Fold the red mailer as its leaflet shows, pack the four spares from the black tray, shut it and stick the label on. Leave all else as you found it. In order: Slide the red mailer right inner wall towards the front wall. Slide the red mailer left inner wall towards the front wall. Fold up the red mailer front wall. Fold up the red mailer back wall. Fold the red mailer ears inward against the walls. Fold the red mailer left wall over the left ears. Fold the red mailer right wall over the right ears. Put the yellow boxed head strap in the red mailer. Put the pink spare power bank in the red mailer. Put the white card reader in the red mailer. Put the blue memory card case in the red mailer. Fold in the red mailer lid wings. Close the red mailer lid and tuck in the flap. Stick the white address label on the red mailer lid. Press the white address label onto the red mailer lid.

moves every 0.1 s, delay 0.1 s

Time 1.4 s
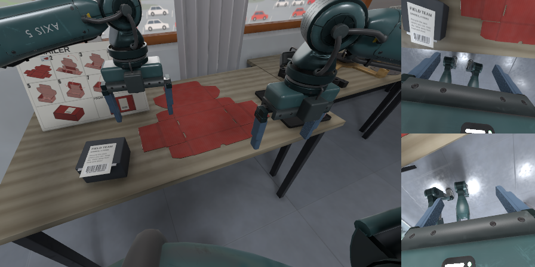C542 R544566317500600500597500524110e614523295 L467563337499600500597501524110e411519289 E486543

hold
R500497500 L500497500
R500490500e500491500 L500490500e500491500
R500481500e500482500 L500481500e500482500
R500476500e500477500 L500476500e500476500
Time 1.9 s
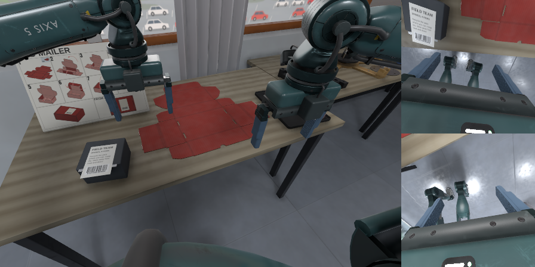C542 R544565317500600500597501524110e614524295 L467562337499600500597501524110e411519289 E486543

R500475500e500477500 L500475500e500476500
R500478500e500477500 L500478500e500478500
R500484500e501480500 L500484500e499481500
R500493500e500489500 L500493500
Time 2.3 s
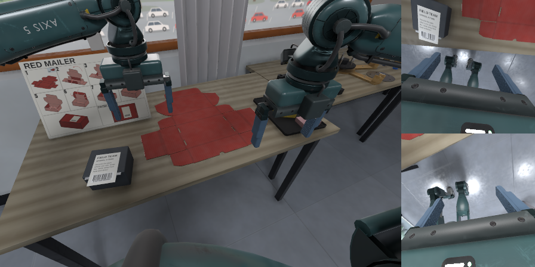C542 R544566317500600500597500524110e614523296 L467563337499600500597501524110e411518289 E486543

hold
hold
hold
hold
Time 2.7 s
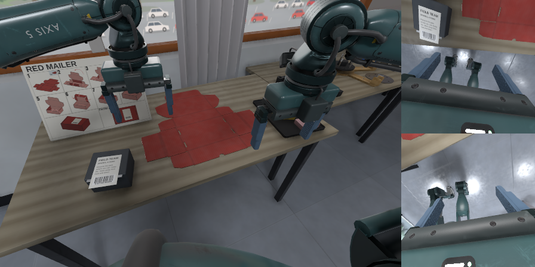C542 R544566317500600500597500524110e614523296 L467563337499600500597501524110e411519289 E486543

hold
B500498501
B500494502
B501489503
B501485504
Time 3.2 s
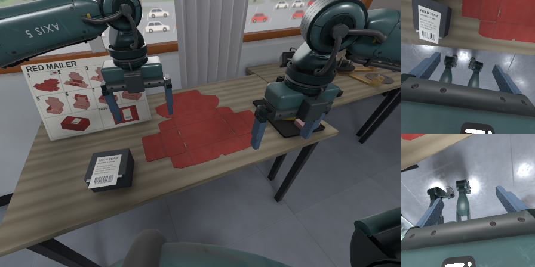C542 R544566317500600500597500524110e615523296 L467563338500600500597500524110e412519289 E486543

B501480505
B501476507
B502473508
B502471509
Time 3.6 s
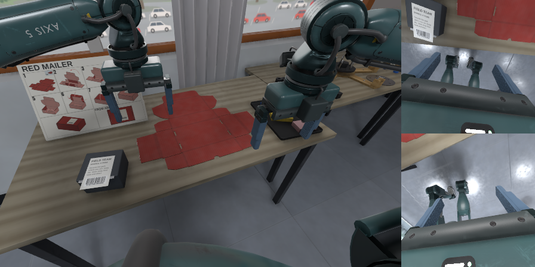C542 R544566317500600500597500524110e616523296 L467563338499600500597501524110e412519289 E486543

B502468509
B502465510
B502463510
B502462511
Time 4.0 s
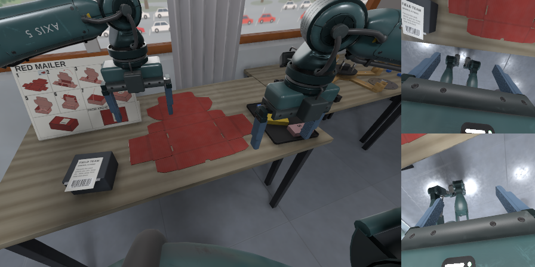C542 R544566317500600500597500524110e616523297 L467563337499600500597501524110e413519289 E486543

B503462511
B503462511
B503461511
B502462511
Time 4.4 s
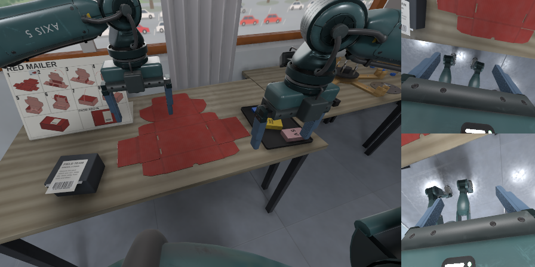C542 R544566317500600500597500524110e615523296 L467563337499600500597501524110e411519289 E486543

B502464511
B502466510
B502468510
B502471509
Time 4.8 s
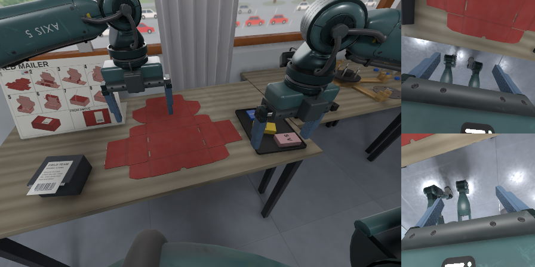C542 R544566317500600500597500524110e616523296 L467563337499600500597501524110e412519289 E486543

B502474508
B501478506
B501481505
B501485504
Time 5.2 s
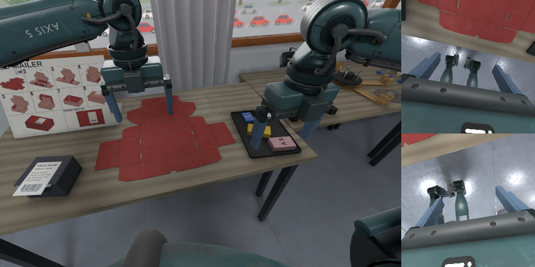C542 R544566317500600500597501524110e615523296 L467563337499600500597501524110e412519289 E486543

B501490503
B500495501
hold
hold
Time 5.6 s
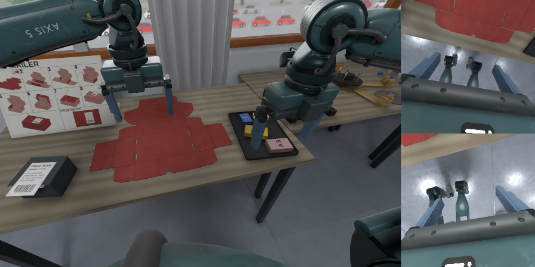C542 R544566317500600500597500524110e614523295 L467563337499600500597501524110e411519289 E486543

hold
hold
E501500
E515499
E537496
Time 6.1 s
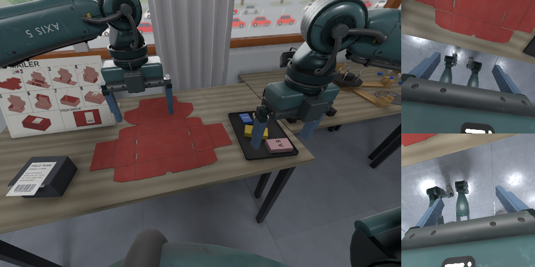C542 R545566317500600500597500523110e615523294 L468563338499600500597501523110e412519290 E486543

E556494
E556494
E539496
hold
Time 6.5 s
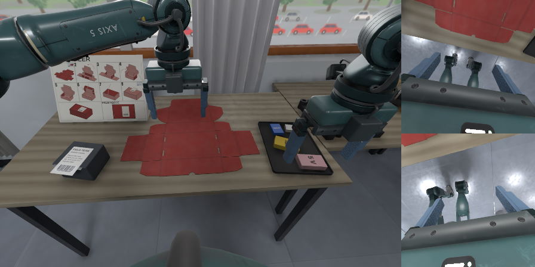C541 R562567305500600500600500502110e626523268 L492564342499600500600501502110e427519307 E499541

hold
hold
hold
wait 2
R496506508496513508460 L499507506494488491460
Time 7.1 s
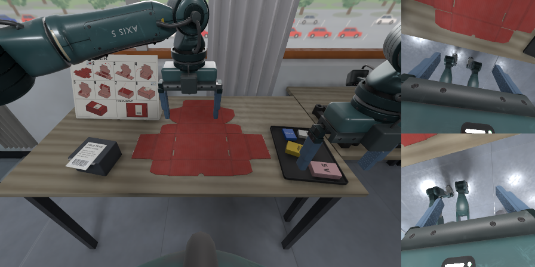C541 R564567303500600500600500499110e627523265 L495564342499600500600501499110e429519309 E500541

R492511517492527516460 L498515512488476481460
R490515524489537520460 L497519518484467476460
R489515527487540522460 L498518520482464475460
R489515529485542522460 L498516522480461476460
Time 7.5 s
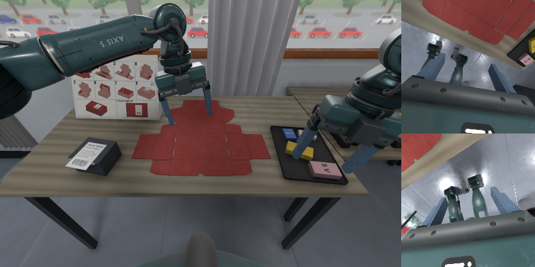C541 R561570309480598493593517466086e628527264 L494569346523597489594481529088e422527309 E500541

R489515532484542522460e502510498 L496515525479460477460
R488514534483542521460e501509500 L495513527478459478460
R489513536482543521460e499509503 L494512529477459478460
R490512539480542521460e499510504 L493512530475460479460
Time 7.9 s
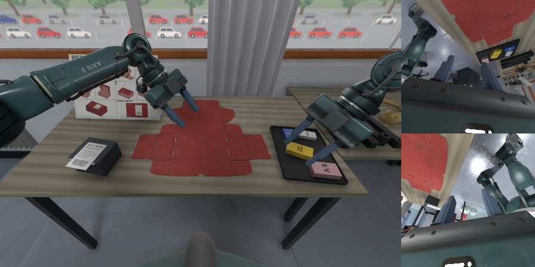C541 R556577324443582497539524411046e629533264 L493576358565575488544475586047e410544305 E500541

R491511541479541522460e497509507 L491512531474461480460
R491511543478540522500 L490511531473462480466
R493511544478540522500 L489512532472463480500
R494512546477539522500 L488513532471464480500
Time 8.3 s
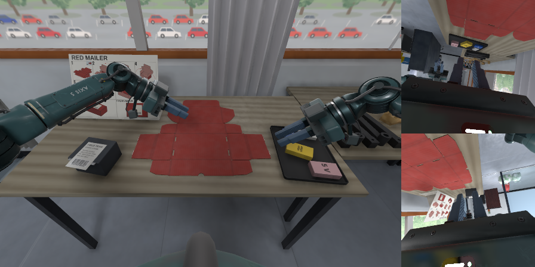C541 R553582340424564512484500401014e628536267 L490580369584554505493503600016e406552302 E500541

R496512548476539523500 L487513532471465479500
R496512548476538524500 L487513530470467479500
R498513547476538524500 L486514530469467478500e498512494
R500515546476537525500 L486515530470468477500e499510495
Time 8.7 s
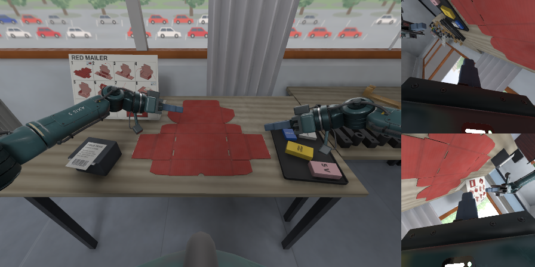C541 R552588362421544542439450438000e623543274 L484586384588534534453557567000e404561298 E500541

R501516546475537526500 L485516529470468475500
R501518545475536527500 L484517528470469474500
R502518542476536527500 L484516527471470474500
R503519539476536528500 L483518525471469473500
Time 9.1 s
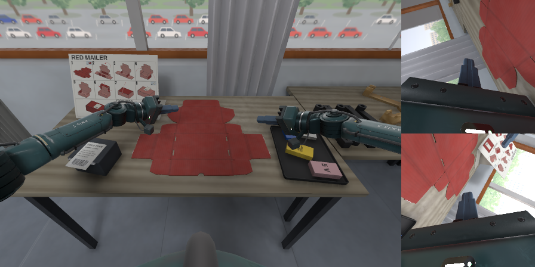C541 R553595381435537567448415496000e617549282 L477593397576524560462592512000e406565297 E500541

R502519536477535528500 L482518523471469472500
R501520532478536529500 L480518522472469471500
R501520529478536530500 L479519521473468470500
R501520524479535531500 L478521517473468470500
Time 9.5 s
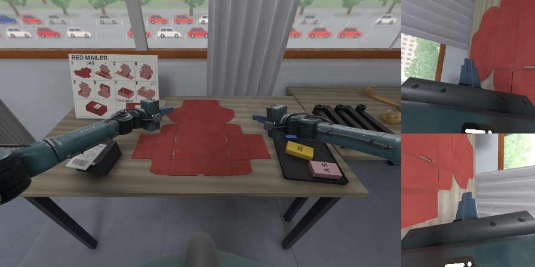C541 R555603394456539581489408538000e610553288 L471599406558526577501595468000e407565298 E500541

R500519521480535532500 L477521514474467470500
R500519517480535532500 L475521510475466471500
R500518513481535532500 L477522506475466471500
R500516509483535530500 L477521502477466473500
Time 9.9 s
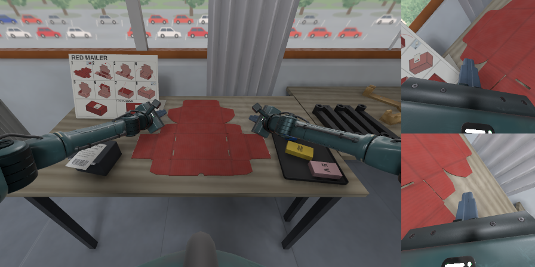C541 R556612404482551584559437551000e597560296 L460610412528541587564559451000e413559303 E500541

R500516506484534529500 L479520498478467474500
R500512504486530526500 L482518494480470477500
R500510502488527524500 L485514493482474480500
R500509500490524521500 L488512491484477483500
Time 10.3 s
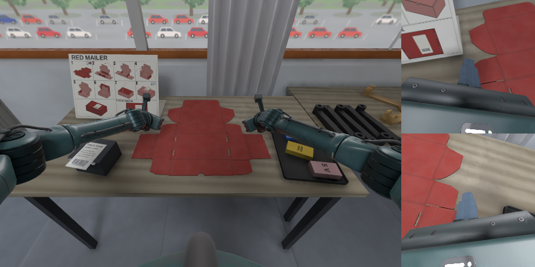C541 R556618407497565576595479522000e588565299 L451617411507561579596518477000e416558305 E500541

R500508499491520517500 L490510491487480486500
R500504499495512510500 L495506494492488492500
hold
hold
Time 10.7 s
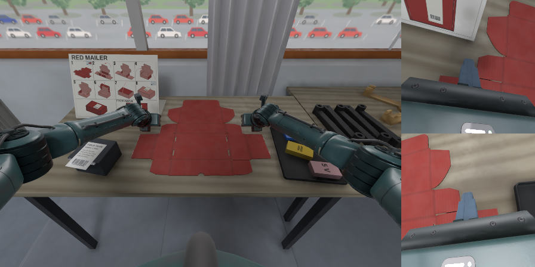C541 R556621406501572569600500499000e584566301 L448621408501572569600500499000e418559305 E500541

L500499500
hold
R500502500 L500502500
R501514500 L500514500
R501526500 L501525500
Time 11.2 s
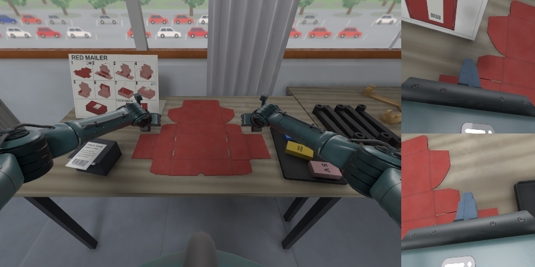C541 R556622406501572570600500499000e583567301 L448621408501572570600500499000e419560305 E500541

R501524501 L501523499
R500514501 L501514500
R500505500 L500506500
hold
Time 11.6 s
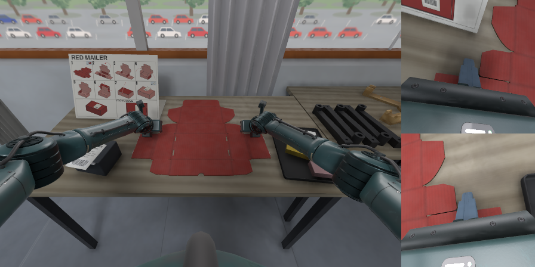C541 R556629407500571570600500499000e580570301 L448629409501572570600500499000e422563305 E500541

hold
R500505490 L500504491e490497498
R500505481 L500504482e480496495
R500505476496500500500 L500504476497500500500
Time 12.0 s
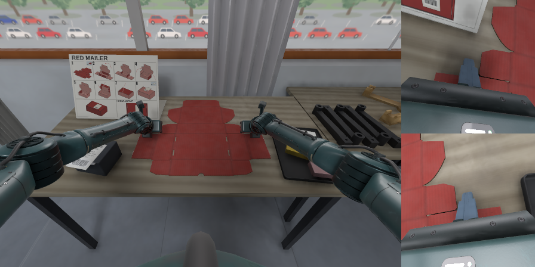C541 R556629406500571570600500500000e582570300 L448629407501571570600500499000e420563305 E500541

R500505475493500500500 L500504475494500500500
R500505474488500500500 L500505474488500500500
R500505472483500500500 L500505472483500500500
R499506468480500500500 L500505468480500500500
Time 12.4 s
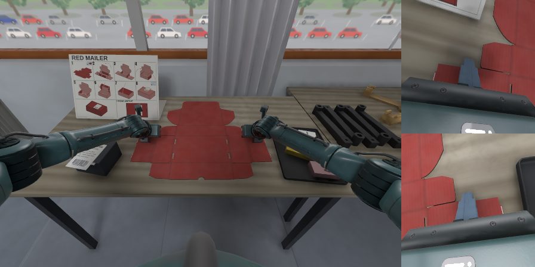C541 R556629396500578563600500499000e590570296 L448629397501578563600500499000e412560302 E500541

R499505465480500500500 L500505464480500500500
R500505462485500500500e515495495 L500504462485500500500e486491495
R500504461491500500500 L500503461492500500500
R500504459 L499503460
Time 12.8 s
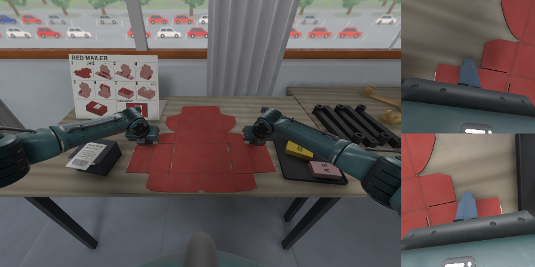C541 R556630382500589545600500499000e596568294 L448629383501590544600500499000e405556300 E500541

R500504460 L499503461
R500504462 L499503463
R500504463 L499503464
R500504466 L499503467
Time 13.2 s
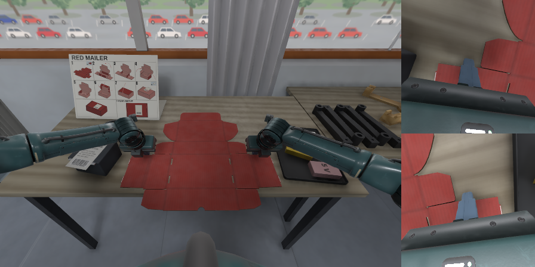C541 R556630367500590544600500499000e605569287 L448629368501590544600500499000e396556294 E500541

R500504469 L500503470e487497490
R500504472e512498489 L500503473
R500504476e510496492 L500503477
R500504485e505499495 L499503486
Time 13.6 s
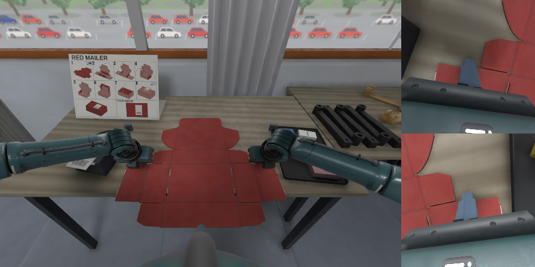C541 R555630356500590544600500499000e610568282 L447629357501590544600500499000e391555290 E500541

L499503493
hold
hold
R501489488497499510530 L499488489497501491530
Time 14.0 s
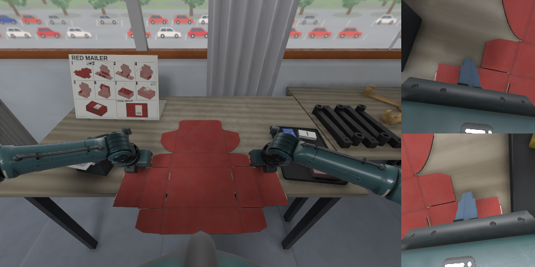C541 R555630354500590543600500499000e610568281 L447630355501590543600499499000e390555289 E500541

R501476477495497520500 L499475478495503481500
R502476465495496530500 L499475466494504470500
R502488456494496535500 L499489456493504464500
R503496456494497535500 L499497456494504465500
